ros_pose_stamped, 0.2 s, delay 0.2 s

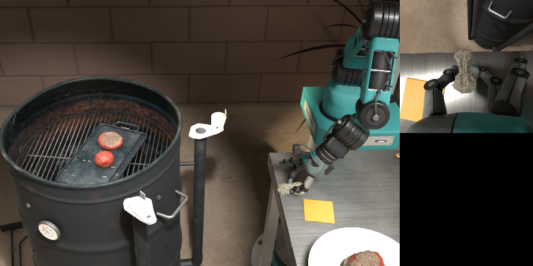R 393 -252 918, 3 -59 -81, -100 -4 0, 18, tips 0 -20 121, 19 79 114, 0 13 123, -19 80 114. Camera 1424 -590 1939, -78 6 -62, 5 100 2
pose: {position: {x: 0.3930, y: -0.2519, z: 0.9176}, orientation: {x: 0.687, y: -0.658, z: 0.223, w: 0.213}}
gripper: {position: 0.0177}
thumb: {thumb_x: 0.0000, thumb_y: -0.0199, thumb_z: 0.1213}
index: {index_x: 0.0193, index_y: 0.0792, index_z: 0.1142}
middle: {middle_x: 0.0000, middle_y: 0.0126, middle_z: 0.1228}
ring: {ring_x: -0.0193, ring_y: 0.0799, ring_z: 0.1136}

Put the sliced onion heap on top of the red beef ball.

pose: {position: {x: 0.3879, y: -0.2586, z: 0.9581}, orientation: {x: 0.687, y: -0.658, z: 0.225, w: 0.212}}
gripper: {position: 0.0158}
thumb: {thumb_x: 0.0000, thumb_y: -0.0189, thumb_z: 0.1213}
index: {index_x: 0.0193, index_y: 0.0832, index_z: 0.1112}
middle: {middle_x: 0.0000, middle_y: 0.0120, middle_z: 0.1224}
ring: {ring_x: -0.0193, ring_y: 0.0837, ring_z: 0.1112}
